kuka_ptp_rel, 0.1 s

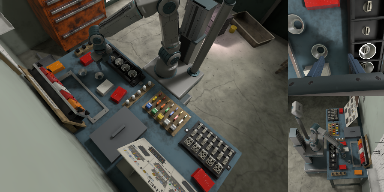R joints 14 9 -18 112 3 60 -124, 413 -208 80, -1 1 -100, -100 -1 1, 60. Torso joints 368. Base. Camera 713 377 873, -36 -30 -88, -71 70 5

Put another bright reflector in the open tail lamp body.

PTP_REL {A1 -0.24, A2 1.93, A3 0.41, A4 -0.94, A5 0.34, A6 -1.39, A7 0.53}
